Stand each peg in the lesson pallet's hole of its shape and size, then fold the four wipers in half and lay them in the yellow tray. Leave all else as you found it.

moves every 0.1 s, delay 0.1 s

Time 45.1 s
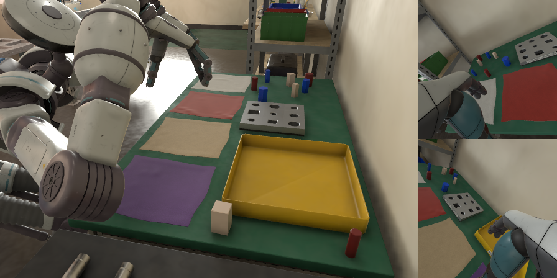C528 R477567459501600500598500518119t521487652i530630654m506630655e441588369 L467583596500600501402500481119t521514652i530370654m506370654e401600670

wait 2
R500501500e497498498 L500501500
Re494496496
Re493495496 Le494497501
Re493495496 Le494497501
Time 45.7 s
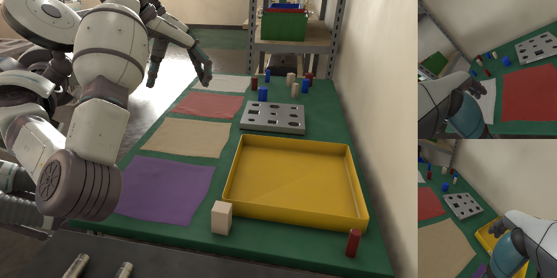C528 R477567459500600500598500518119t521487652i530630654m506630655e439587368 L467583596500600501402500481119t521514652i530370654m506370654e400599671

R500501500e492494495 L500501500e492495502
Re490493494 L501502500e490493502
Re488491493 Le488491502
R500500500e486489492 Le487491502
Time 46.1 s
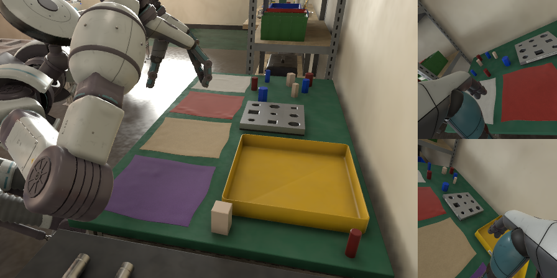C528 R477567459500600500598500518119t521487652i530630654m506630655e435584366 L467583596500600501402500481119t521514652i530370654m506370654e396596671

Re485488492 Le486491502
Re485487492 Le485489502
Re484486491 Le484487502
Re483485491 Le484487502
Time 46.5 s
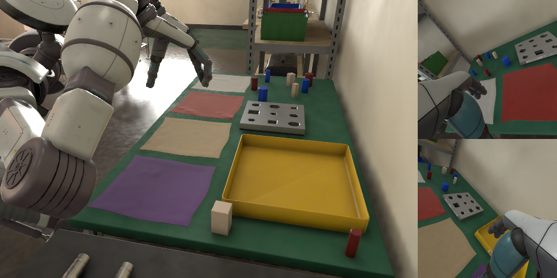C528 R477567459500600499598500518119t521487652i530630654m506630655e429578362 L467583596500600501402500481119t521514652i530370654m506370654e391591672

Re482483491 Le484486502
R500501500e482482491 Le484486502
Re483482491 Le484486502
Re484483492 L500501500e485486502
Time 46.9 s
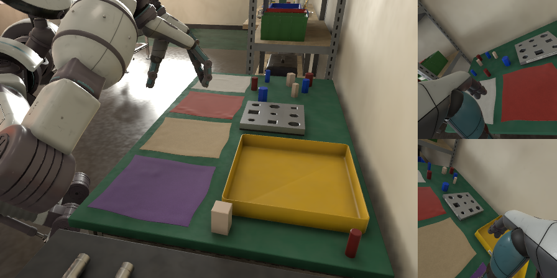C528 R477567459500600499598500518119t521487652i530630654m506630655e423571359 L467583596500600501402500481119t521514652i530370654m506370654e384585673

Re486484493 Le486486501
Re486483493 Le487486501
R499500500e487484494 Le488487501
Re488485495 Le489488501
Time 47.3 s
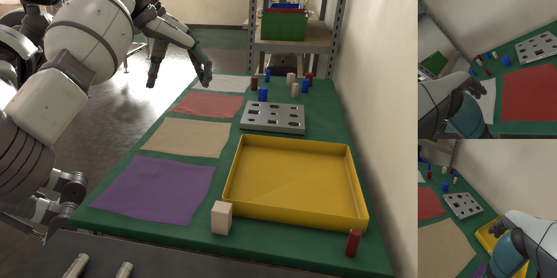C528 R477567459500600499598500518119t521487652i530630654m506630655e417564357 L467583596500600501402500481119t521514652i530370654m506370654e379580673

Re489485495 Le489488500
Re488483495 Le489486500
Re488482495 L500499500e489485501
Re489483495 Le490486501
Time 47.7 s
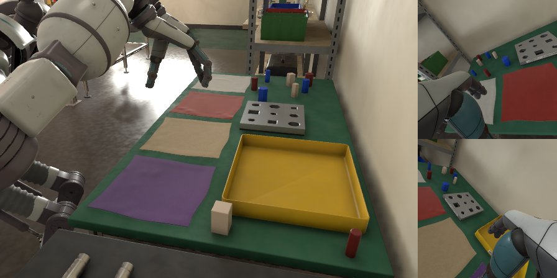C528 R477567459500600499598500518119t521487652i530630654m506630655e413557355 L467583596500600501402500482119t521514652i530370654m506370654e375574673

Re491485496 Le491487500
R500499500e491485496 Le491487500
Re491484496 Le491486500
Re492485497 Le492488500
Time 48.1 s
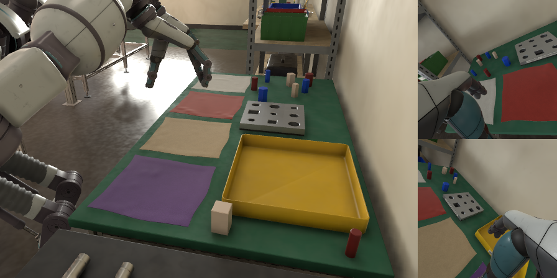C528 R477567459500600499598500518119t521487652i530630654m506630655e409551353 L467583596500600501402500481119t521514652i530370654m506370654e371568673

Re494488498 Le494490500
Re495492498 Le495493500
L501499500
R500499499e497495499 Le498496500
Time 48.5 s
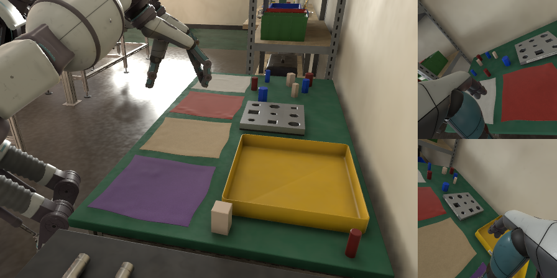C528 R477567459500600500598500518119t521487652i530630654m506630655e407547353 L467583596500600501402500481119t521514652i530370654m506370654e369565673

R500499500e499496500 L500499500
R500498500
hold
hold
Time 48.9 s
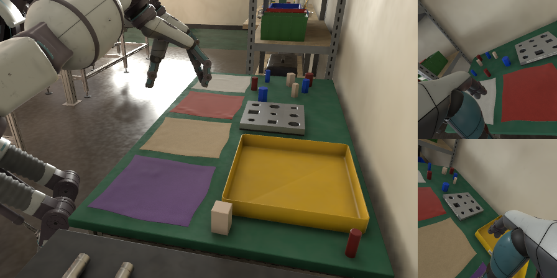C528 R477567459500600500598500518119t521487652i530630654m506630655e407546352 L467583596500600501402500482119t521514652i530370654m506370654e369564673

hold
B501501498
B504505493
B508511485
B513517477
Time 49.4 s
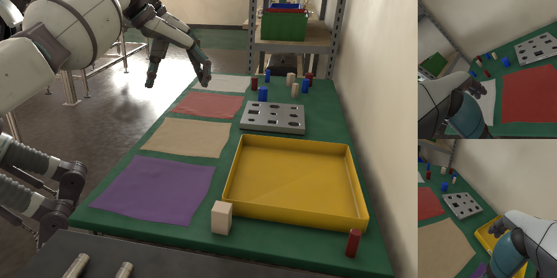C528 R477567458501600500599499516119t521487652i530630654m506630655e405546353 L469582595500600501401500484119t521514652i530370654m506370654e373564674

B518522469
B522527462
B525531457
B527533453
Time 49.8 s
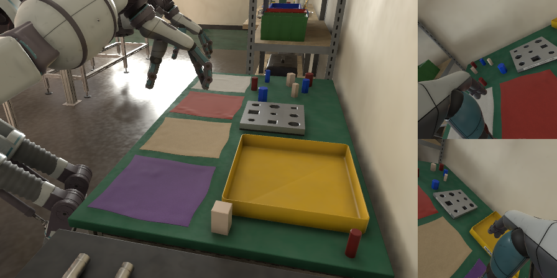C528 R478567454501600500600499506119t521487652i530630654m506630655e395546357 L485583591500600501400500494119t521514652i530370654m506370654e397564680

B529535450
B530536449
B529535450
B528533452
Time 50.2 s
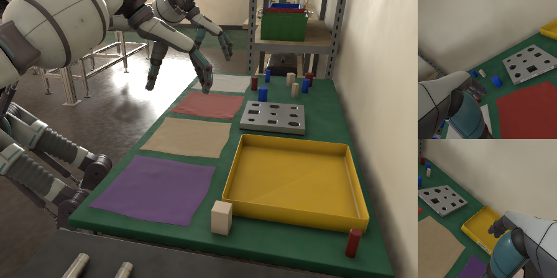C528 R479567448500600500600499491119t521487652i530630654m506630655e382546364 L505583583500600501400500509119t521514652i530370654m506370654e431564683

B526531455
B523528460
B518523467
B514518475
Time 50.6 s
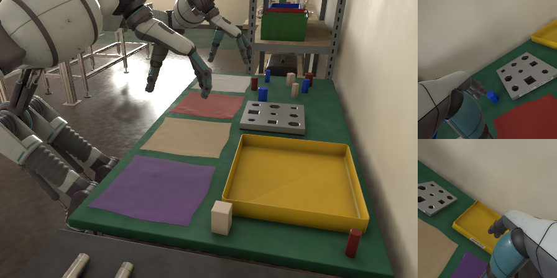C528 R478567443500600499598500479119t521487652i530630654m506630655e372546371 L521583574500600501402500520119t521514652i530370654m506370654e459564682

B510513482
B505507490
hold
hold
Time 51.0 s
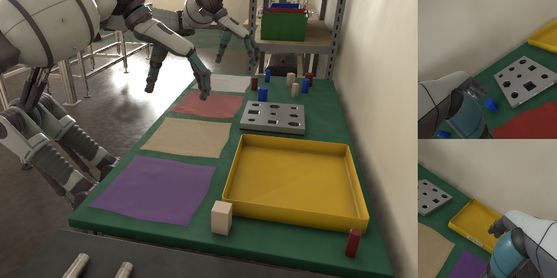C528 R478567442500600499597500476119t521487652i530630654m506630655e369546373 L525583571500600501403500524119t521514652i530370654m506370654e467564681

hold
hold
hold
L503501504t500498501i500502501m500502500
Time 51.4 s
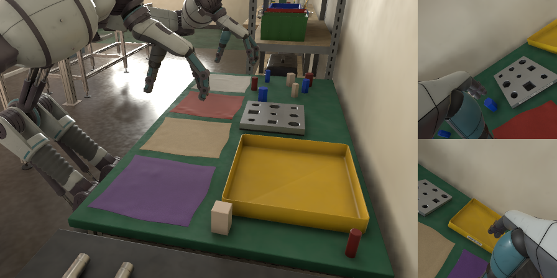C528 R478567441500600499597500476119t521487652i530630654m506630655e369546373 L525583570500600501403500524119t521514652i530370654m506370654e467564681

L505502508t500495501i500505501m500506500
L508503513t500492501i500508501m500509500
L510504517t500490501i500510500m500510500
L514505522t500489500i500510500m500511500
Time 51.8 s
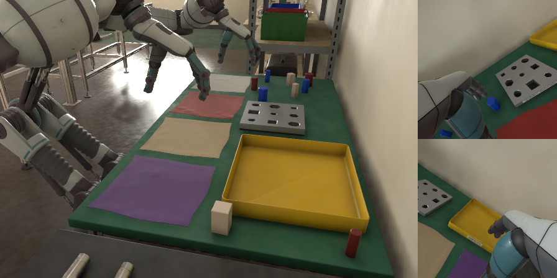C528 R478567441500600500597500476119t521487652i530630654m506630655e369546373 L528584575500600501403500524106t522505653i530379655m506378654e464563685

L517506526t500489500i500510500m500511500
L519507530t500489500i500510500m500511500
L520508531t500489500i500511500m500511500
L520508532t500489500i500511500m500511500
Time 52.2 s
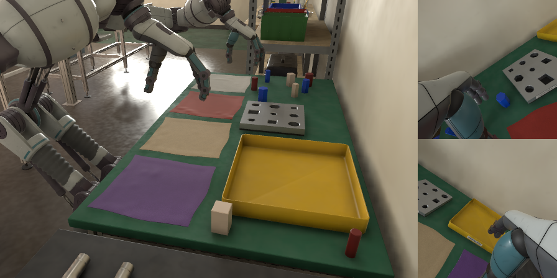C528 R478567441500600500597500476119t521487652i530630654m506630655e369546373 L535587587500600501403500524079t522492653i530393655m506392654e456561691

L520508532t500490500i500511500m500511500e482489515
L521508532t500491500i500505500m500505500
L520509530t500498500i500505500m500505500
L519514526t500498500i500503500m500503500
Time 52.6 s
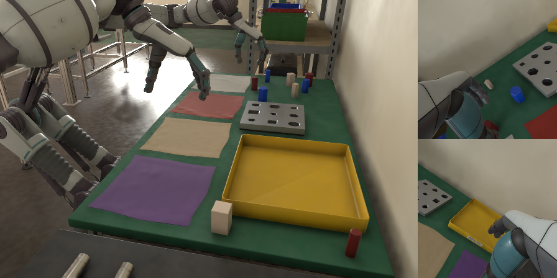C528 R478567441500600500597500476119t521487652i530630654m506630655e369546373 L544590600500600501403500524059t522481653i530402655m506402655e450558696

L517518521t500501500i500501500m500501500
L513521513t500493499i500505499m500502499
L508520506t500499500i500501500m500501500
L505517501499500500500t500498500i500502500
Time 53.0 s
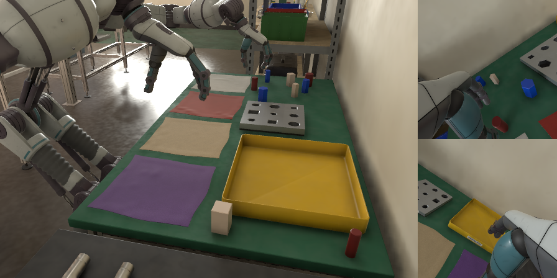C528 R478567441500600499597500476119t521487652i530630654m506630655e369546373 L550598606500600501403499524052t522478653i530406654m506404654e448559697

L503512499i500498500
Li500499500
L500502500
hold
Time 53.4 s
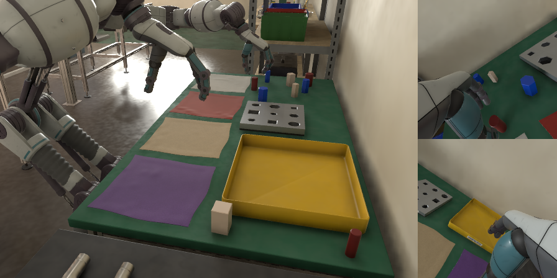C528 R478567441500600499597500476119t521487652i530630654m506630655e370546373 L550602606500600500403500524054t522479653i530405655m506405654e448560697

L500500500
hold
L500504500
L500508500
L500513500
L500516500
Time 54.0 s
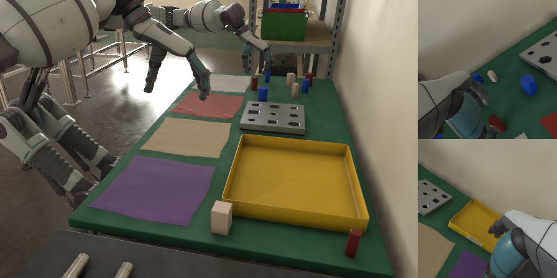C528 R478567441500600499597500476119t521487652i530630654m506630655e370546373 L550604606500600500403500524054t522479653i530405655m506405654e447561697

L500518500501499499500
L499518500
L499514500
L500510500
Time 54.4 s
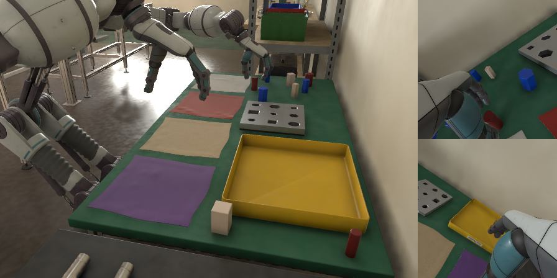C528 R478567441500600499597500476119t521487652i530630654m506630655e370546373 L550611606500600501403500523054t522479653i530405655m506405654e447562697

L500505500
L500502500
hold
hold
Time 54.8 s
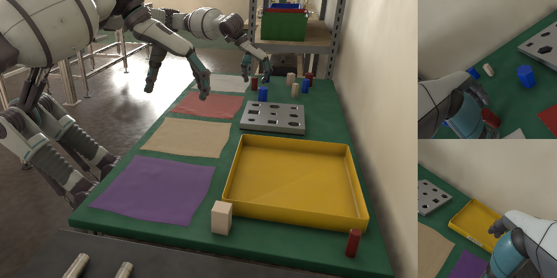C528 R478567441500600499597500476119t521487652i530630654m506630655e370546373 L550613606500600501403500523054t522479653i530405655m506405654e447563697

Lt500497500i500503500m500503500
Lt500495500i500505500m500505500
Li500505500m500505500
Lt500496500i500505500m500505500
Lt500496500i500505500m500505500
Li500505500m500505500
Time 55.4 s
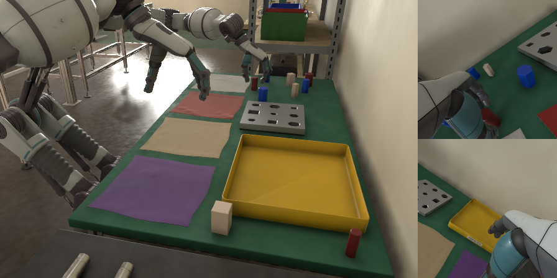C528 R478567441500600499597500476119t521487652i530630654m506630655e370546373 L550613606500600501403500523043t522474653i530411655m506411654e447563697

Lt499496500i500505500m500505500
Lt499496500i500505500m500505500
Lt500496500i500505500m500505500
Lt500495500i500505500m500505500
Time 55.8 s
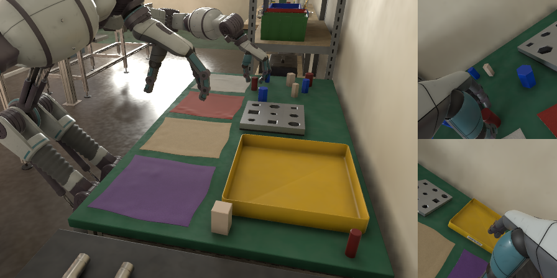C528 R478567441500600499597500476119t521487652i530630654m506630655e370546373 L550613606500600501403500523032t521470653i530417655m506417654e447563697

Lt500495500i500505500m500505500
Lt500495500i500505500m500505500
Lt500499500i500502500m500505500
Lt500501500i500500499m500505500
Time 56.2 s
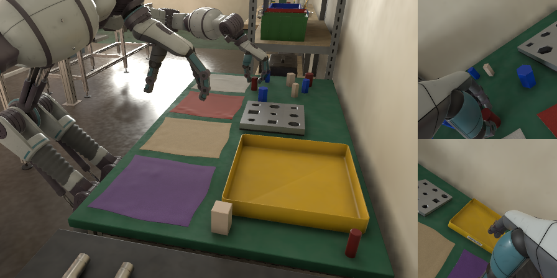C528 R478567441500600499597500476119t521487652i530630654m506630655e370546373 L550613606500600501403500523023t521466654i530422655m506423655e447563697

Lm500505500
Lt500495499i500503499m500500499
Lt501490498i500506499m500500499
hold
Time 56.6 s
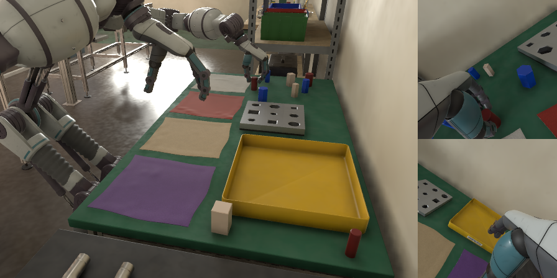C528 R478567441500600499597500476119t521487652i530630654m506630655e370546373 L550613606500600501403500523022t521466654i530422654m506426655e447563697

Lt501491498i500506499m500502499
L500498500t501491498
L500493500
L500487500i500507498
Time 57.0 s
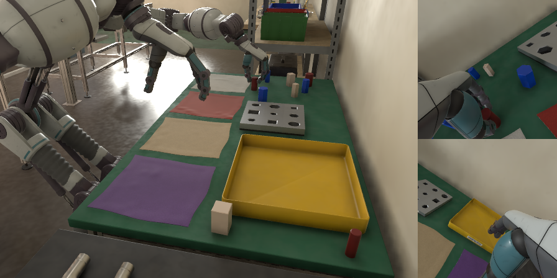C528 R478567441500600499597500476119t521487652i530630654m506630655e370546373 L550612606500600501403500523020t521464653i530422655m506425654e447563697

L500481500e502492501
L500475499
L500470498
L499468491
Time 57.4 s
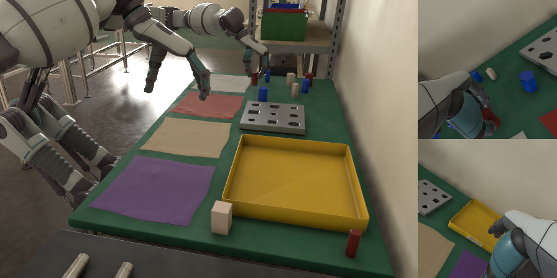C528 R478567441500600499597500476119t521487652i530630654m506630655e370546373 L550604606501600501403501523020t521464653i530422655m506425654e448560697

L498469482
L498475473
L497485465
L496494461
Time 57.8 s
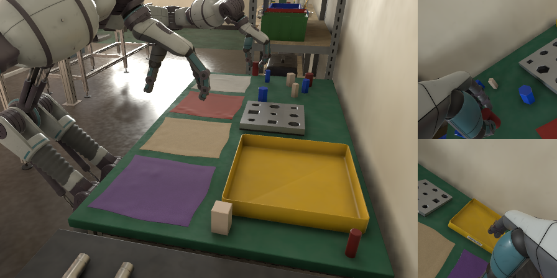C528 R478567441500600499597500476119t521487652i530630654m506630655e370546373 L549592598501600500403501523020t521464653i530422655m506425654e456562691

L496498460e525511478
L496500460500501500500t501490498i499508498e525510476
L496500460t502488497i499509497m500503499e524511475
L496500460e524512474
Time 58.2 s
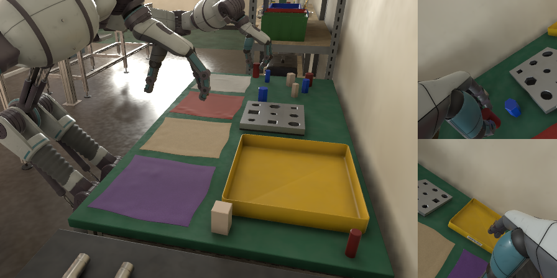C528 R478567441500600499597500476119t521487652i530630654m506630655e370546373 L548592581500600500403500523020t521464653i530423655m506425654e466567681

L496499460e524510473
L496500460
L496500460
L496501460
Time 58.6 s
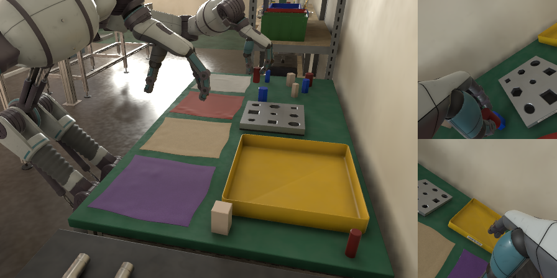C528 R478567441500600499597500476119t521487652i530630654m506630655e370546373 L546591564500600500403500524019t521464653i530423654m506426654e476571669

L496502460
L496507463
L496515469e512509477
L497520479e506509485
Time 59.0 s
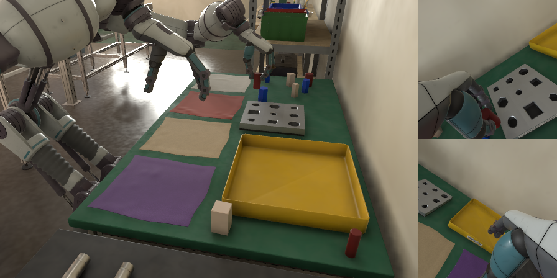C528 R478567441500600499597500476119t521487652i530630654m506630655e370546373 L544594548500600500403500524019t521464653i530423654m506426654e483576657

L499522489e500509494
L500521497
L500516500
L499510500
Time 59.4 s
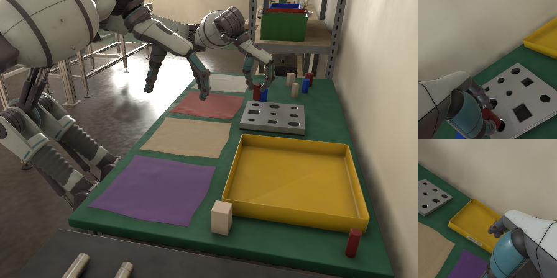C528 R478567441500600499597500476119t521487652i530630654m506630655e370546373 L544602544500600500403500524019t521464653i530423654m506426654e483579656

hold
hold
hold
hold
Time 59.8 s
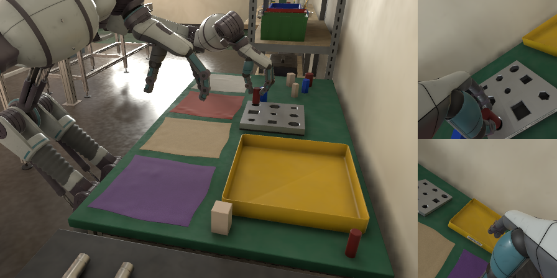C528 R478567441500600499597500476119t521487652i530630654m506630655e370546373 L544604544500600500403500524019t521464653i530423654m506426654e482580656

L500501501499500500500
L500502501498500499500
L500502501
L500502500
L500503500
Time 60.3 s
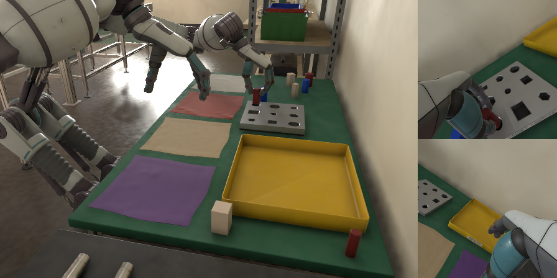C528 R478567441500600499597500476119t521487652i530630654m506630655e369546373 L544605544501600498403502524019t521464653i530423654m506426654e481580657

L500504500
L500504500
L500505500
L500505500
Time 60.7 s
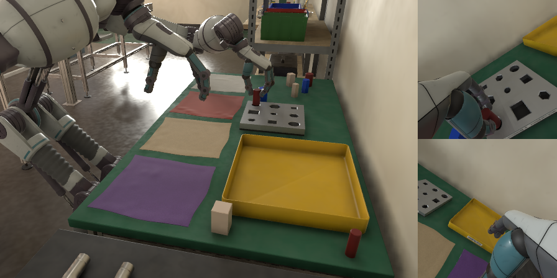C528 R478567441500600499597500476119t521487652i530630654m506630655e370546373 L544606544501600498403502524019t521464653i530423654m506426654e481581657

L500505500
L500505500
L500506500i500510497m500502500
L500505500
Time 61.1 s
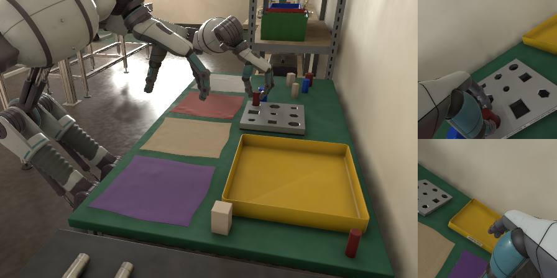C528 R478567441500600499597500476119t521487652i530630654m506630655e370546373 L544608544501600498403502524019t521464653i530423654m506426654e480582657

L500505500
L500504500
L500504500
hold
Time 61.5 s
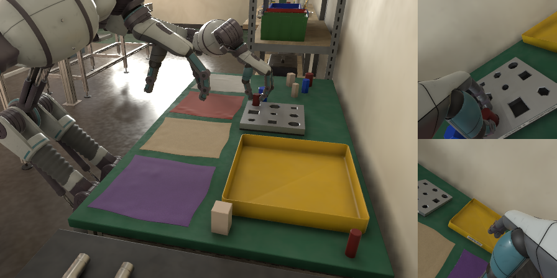C528 R478567441500600499597500476119t521487652i530630654m506630655e370546373 L544610544501600498403502524019t521464653i530423654m506426655e480583657

hold
hold
Lt501494499i499505499m500501500
Lt500501500i500501500m500501500
Li500499500m500499500
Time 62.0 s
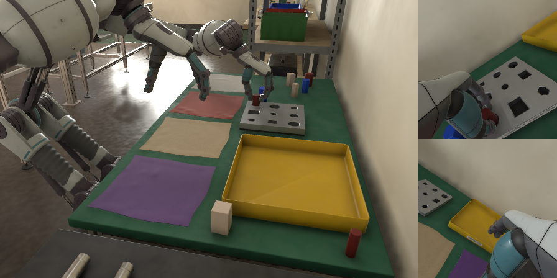C528 R478567441500600499597500476119t521487652i530630654m506630655e370546373 L544611544501600498403502524020t521464653i530422655m506426655e480583657

hold
Lt500500499i500499500m500498500
Lt500501500i500499500m500498500
Lt500505500i500495500m500494500
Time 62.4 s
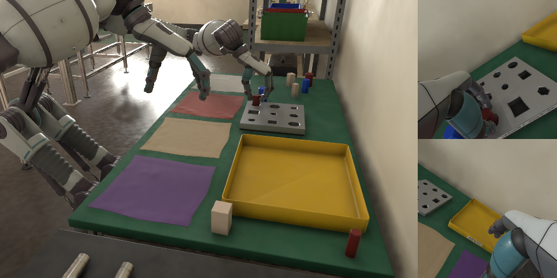C528 R478567441500600499597500476119t521487652i530630654m506630655e370546373 L544611544501600498403502524023t521466653i530421655m506424655e480583657

Lt500508500i500491499m500488499
Lt500510500i500489500m500486500
Li500491500m500489500
hold
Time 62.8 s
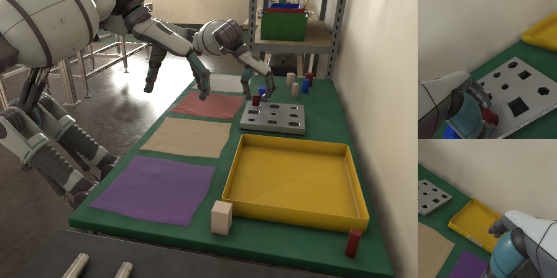C528 R478567441500600499597500476119t521487652i530630654m506630655e370546373 L544611544501600498403502524043t521474653i530411654m505412654e480583657

Lt501501500
hold
Li499500500
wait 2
L500496500t500503500i500497500m500496500
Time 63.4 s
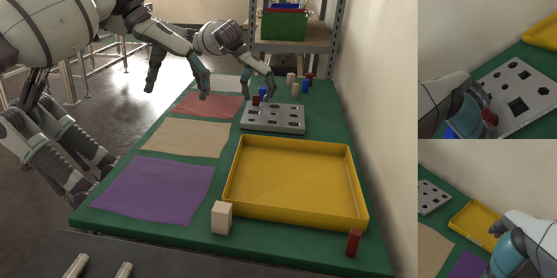C528 R478567441500600499597500476119t521487652i530630654m506630655e370546373 L544611544501600498403502524048t522477653i530408655m505408655e480583657

L500491500t500507500i500493500m500493500
L500484500
L500479500e506489499
L501473502500499500500
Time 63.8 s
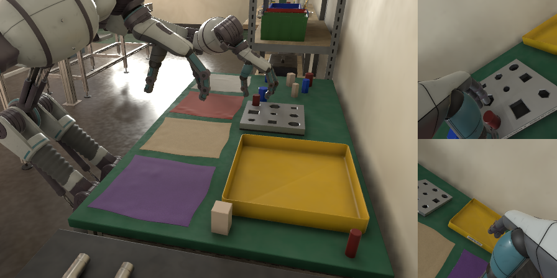C528 R478567441500600499597500476119t521487652i530630654m506630655e370546373 L544605544502600498403502524061t521483653i530401655m505401655e481581657

L502472506500498501500
L507477517500498501500
L511487527501497501500
L514496534
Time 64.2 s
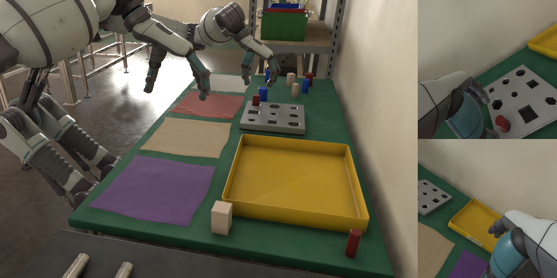C528 R478567441500600500597500476119t521487652i530630654m506630655e370546373 L546596551501600499402501520062t521483653i530401655m505401655e481576660

L515501535500497500500e487491523
L514504534500497500500
L512505530
L510508524501498501500
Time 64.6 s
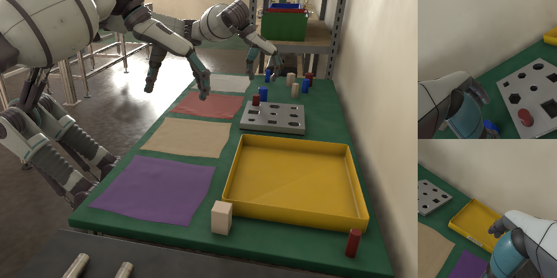C528 R478567441500600500597500476119t521487652i530630654m506630655e370546373 L552597564500600499401500517062t521483653i530401655m505401655e476573669

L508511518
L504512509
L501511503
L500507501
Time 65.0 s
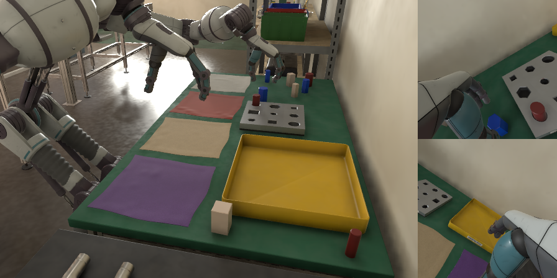C528 R478567441500600499597500476119t521487652i530630654m506630655e370546373 L554601569499600500401500516062t521483653i530401655m505401655e473574671

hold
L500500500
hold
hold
